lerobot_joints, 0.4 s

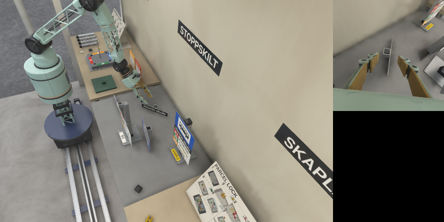R joints 38 49 121 13 -30 -3, 688 -560 114, 43 -48 -76, -74 -67 0, 76. Torso joints 148. Base. Camera 258 -1764 1379, 30 60 -74, 91 -41 4
{"j1.pos": 37.9, "j2.pos": 49.2, "j3.pos": 120.6, "j4.pos": 12.8, "j5.pos": -30.3, "j6.pos": -3.5, "grip.pos": 43, "t1.pos": 148.3, "forward.pos": 0.0, "left.pos": 0.0, "turn_left.pos": 0.0}

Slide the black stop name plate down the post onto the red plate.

{"j1.pos": 37.0, "j2.pos": 51.7, "j3.pos": 118.0, "j4.pos": 15.0, "j5.pos": -30.9, "j6.pos": -3.8, "grip.pos": 43, "t1.pos": 148.4, "forward.pos": 0.1, "left.pos": -0.2, "turn_left.pos": 0.0}
